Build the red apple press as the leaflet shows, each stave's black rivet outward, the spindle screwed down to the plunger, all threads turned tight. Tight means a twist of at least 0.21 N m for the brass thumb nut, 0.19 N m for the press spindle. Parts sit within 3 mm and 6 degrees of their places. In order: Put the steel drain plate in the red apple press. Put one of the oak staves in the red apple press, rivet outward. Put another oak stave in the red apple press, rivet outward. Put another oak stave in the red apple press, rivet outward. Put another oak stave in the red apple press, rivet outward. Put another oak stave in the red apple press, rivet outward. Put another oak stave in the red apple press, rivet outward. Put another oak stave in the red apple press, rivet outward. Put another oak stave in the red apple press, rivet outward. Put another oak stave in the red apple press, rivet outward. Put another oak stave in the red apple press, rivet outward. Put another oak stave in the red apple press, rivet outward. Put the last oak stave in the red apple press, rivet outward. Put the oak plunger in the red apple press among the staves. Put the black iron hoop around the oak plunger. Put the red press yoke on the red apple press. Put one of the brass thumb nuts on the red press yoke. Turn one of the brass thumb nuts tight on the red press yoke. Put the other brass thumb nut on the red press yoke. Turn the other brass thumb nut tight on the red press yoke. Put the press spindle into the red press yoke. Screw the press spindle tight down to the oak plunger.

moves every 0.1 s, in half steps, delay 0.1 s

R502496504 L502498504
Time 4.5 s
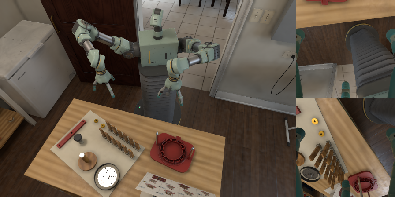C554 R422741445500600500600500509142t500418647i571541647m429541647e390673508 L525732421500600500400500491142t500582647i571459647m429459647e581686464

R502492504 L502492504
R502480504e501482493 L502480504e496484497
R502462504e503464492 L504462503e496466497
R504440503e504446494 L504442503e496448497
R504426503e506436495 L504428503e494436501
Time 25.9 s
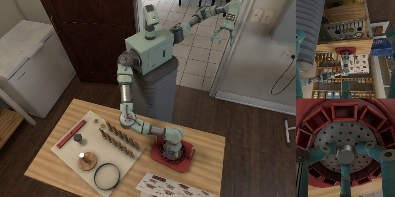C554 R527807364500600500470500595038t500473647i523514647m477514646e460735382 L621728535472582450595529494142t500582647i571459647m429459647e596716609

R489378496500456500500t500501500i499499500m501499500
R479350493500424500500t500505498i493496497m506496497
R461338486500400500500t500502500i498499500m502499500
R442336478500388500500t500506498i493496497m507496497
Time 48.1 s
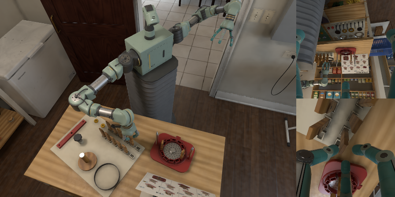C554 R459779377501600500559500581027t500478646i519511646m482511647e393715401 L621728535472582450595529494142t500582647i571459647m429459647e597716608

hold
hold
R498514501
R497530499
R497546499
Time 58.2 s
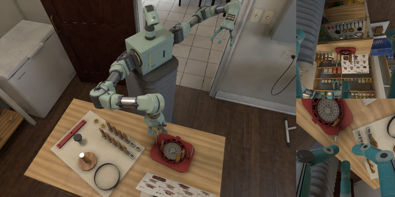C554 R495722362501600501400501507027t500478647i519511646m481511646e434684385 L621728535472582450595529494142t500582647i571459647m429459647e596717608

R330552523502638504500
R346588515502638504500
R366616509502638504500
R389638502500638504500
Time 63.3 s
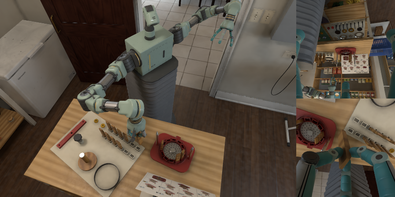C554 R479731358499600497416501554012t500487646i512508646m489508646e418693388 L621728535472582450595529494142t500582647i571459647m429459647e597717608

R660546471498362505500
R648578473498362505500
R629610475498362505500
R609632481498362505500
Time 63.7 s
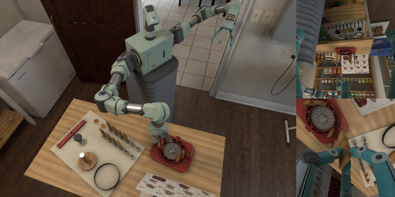C554 R504735353498600495401497483012t500487646i512508646m489508646e441689382 L621728535472582450595529494142t500582647i571459647m429459647e597717608

R589650485498362505500
R568658488498366505500
R546656493498378505500
R527642495498398505500
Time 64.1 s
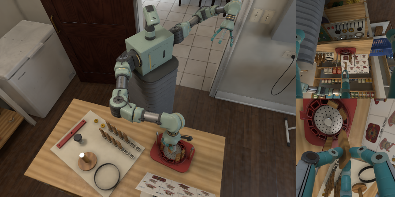C554 R520756350498600493438493422012t500487646i512508646m489508646e455698380 L621728535472582450595529494142t500582647i571459647m429459647e597717608

R511602499499432503500
hold
R498522501500484500500
hold
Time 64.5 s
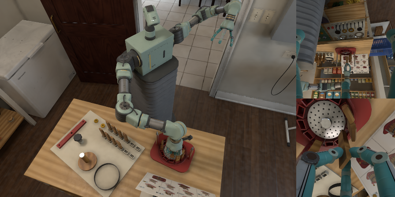C554 R524774350498600492478492403012t500487646i512508646m489508646e459707379 L621728535472582450595529494142t500582647i571459647m429459647e596717608

hold
hold
R495502494497502499500
R494504487495502498500
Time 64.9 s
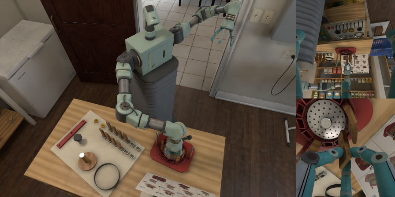C554 R524776350498600492481492402012t500487646i512508646m489508646e459707379 L621728535472582450595529494142t500582647i571459647m429459647e596717608

R490506480
R490508480495500498500
R492508484497500499500
R496508491
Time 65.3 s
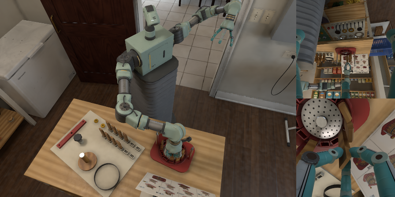C554 R524777347499599490480490403012t500487646i512508646m489508646e459708379 L621728535472582450595529494142t500582647i571459647m429459647e597717608

R496508496
R497506499
R496506502
R496506502
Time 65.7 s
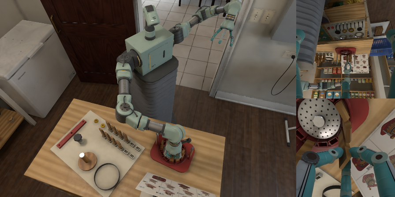C554 R523778346499599489480489403012t500487646i512508646m489508646e459709379 L621728535472582450595529494142t500582647i571459647m429459647e597717608

R496506502
R496506500
R497512499
R498520501
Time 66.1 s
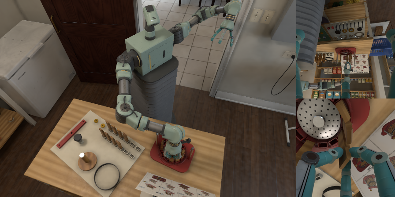C554 R523780346499599489480489403012t500487646i512508646m489508646e459710379 L621728535472582450595529494142t500582647i571459647m429459647e596717608

R498528501
R496530502
R496524502
hold
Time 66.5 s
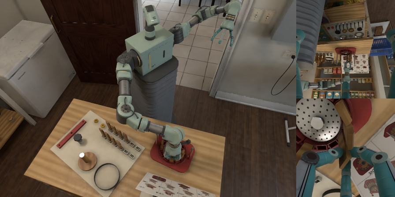C554 R523784346499599489480489403012t500487646i512508646m489508646e459712379 L621728535472582450595529494142t500582647i571459647m429459647e596717608

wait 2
Rm516489489
Rt500508496i489493493m511493493
Rt500497499i500499498m500499498
Rt500490501i508503501m492503501
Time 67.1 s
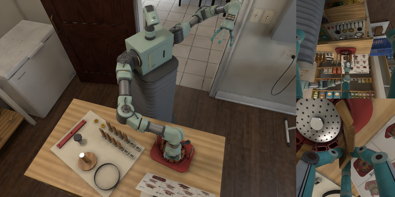C554 R523785346499599489480489403012t500487646i512508646m489508646e459713379 L621728535472582450595529494142t500582647i571459647m429459647e597717608

Rt500489501i510504501m490504501
Rt500490501i510505502m489505502
Rt500497501i505503501m495503501
Ri501501500
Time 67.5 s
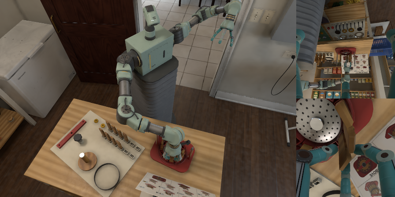C554 R523785346499599489480489403033t500475647i521512647m479512647e459713379 L621728535472582450595529494142t500582647i571459647m429459647e597717608

R496494500t500501500
R497478499
R497456499
R498424501
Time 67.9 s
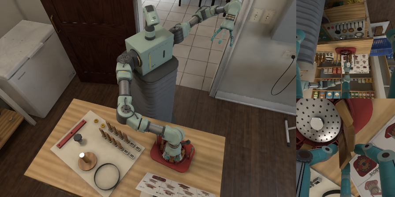C554 R523784346499599489480489403033t500476647i521512647m479513647e459713379 L621728535472582450595529494142t500582647i571459647m429459647e596717608

R496400502m501499500e496452502
R496398502
R496412502
R496444500
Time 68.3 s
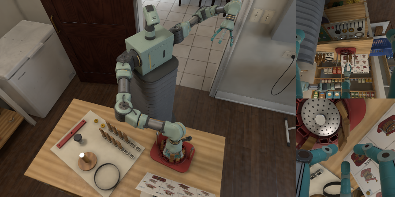C554 R523770346499599489480489403032t500476647i521512647m479512647e458706379 L621728535472582450595529494142t500582647i571459647m429459647e596717608

R496470500
hold
hold
hold
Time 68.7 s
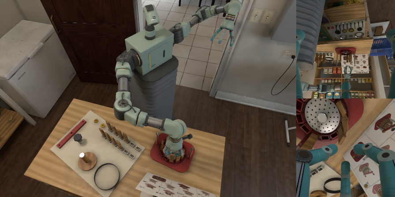C554 R523765346499599489480489403032t500476647i521512647m480512647e458702379 L621728535472582450595529494142t500582647i571459647m429459647e596716609

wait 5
B501501496
B502503486
B505505471
B508508456
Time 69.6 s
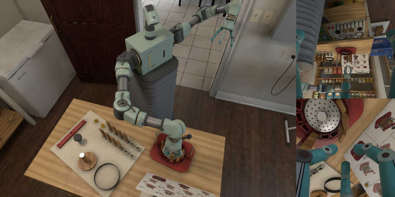C554 R521765346499599489479489403032t500476647i521512647m480512647e457702380 L622728533471582450595529492142t500582647i571459647m429459647e598716607

B511510443
B512512434
B513512427
B514513424
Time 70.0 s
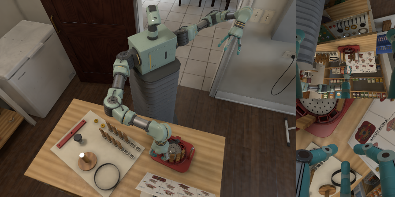C554 R501765342497599489464489407032t500476647i521512647m480512647e443702385 L629728511464582455593529478142t500582647i571459647m429459647e617716588

B514513426
B512512431
B511510439
B509508450
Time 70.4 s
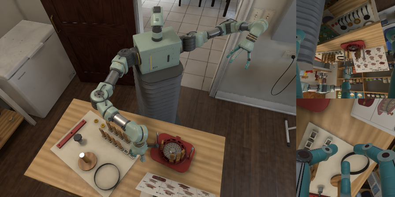C554 R473765342495599490445489417032t500476647i521512647m480512647e424702397 L633728481455582464586529459142t500582647i571459647m429459647e638716559

B506506465
B503504480
hold
hold
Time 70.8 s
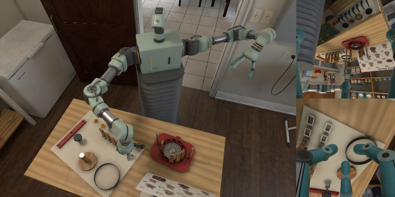C554 R458766344494599491437489423032t500476647i521512647m480512647e416702404 L633728464451582469581529449142t500582647i571459647m429459647e646716542

hold
hold
hold
R495494521500538496500t500501500m501499500
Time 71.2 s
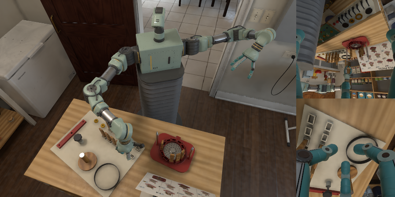C554 R458765345494599491436489424032t500476647i521512647m480512647e416702404 L633728465451582469581529449142t500582647i571459647m429459647e646716541

R490490543498576492500t500505498i495497498m506496497
R486486561496608488500t500502500i498499500m501499500
R484486571496622488500t500505498i493496497m507496497
R482488572496626488500t500499501i500500501m498502501
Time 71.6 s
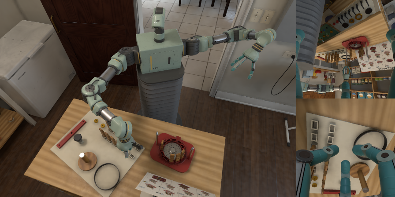C554 R457764349495600492417491445026t500479646i519511646m483509645e412702406 L633728464451582469581529449142t500582647i571459647m429459647e646716541

R484492571498630487500
R484496571499630489500t500498501
R484500571499630489500m498501501
R484502571500630491500
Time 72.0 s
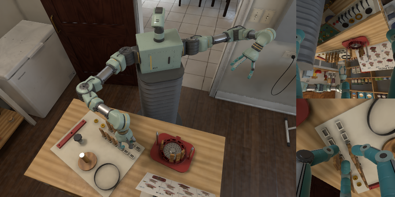C554 R455763360496600493401497510027t500478646i518510646m482511646e404705411 L633728465451582469581529449142t500582647i571459647m429459647e646716541

R481508570500630491500
R481512570500630491500
R482518567501630493500
R483526564501630493500e471548526
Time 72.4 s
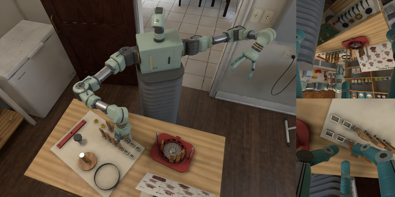C554 R453764370497600495430501571028t500478646i518511647m481511647e398709415 L633728465451582469581529449142t500582647i571459647m429459647e646716541

R486534561504630494500e471554528
R487542554504630494500 Le502498495
R488548547502630495500
R489558537503626496500
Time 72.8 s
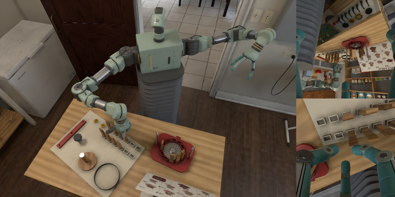C554 R451769380499600498491502600028t500478646i518511647m481511647e393717420 L633728465451582469581529449142t500582647i571459647m429459647e646716541

R493562526503616496500
R495546516504584498500
R497528508502548499500
hold
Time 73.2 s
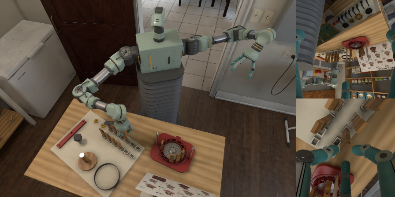C554 R449778384500600500551500586028t500478646i518511647m481511647e391726423 L633728465451582469581529449142t500582647i571459647m429459647e646716541

R499502503
hold
hold
R499514503
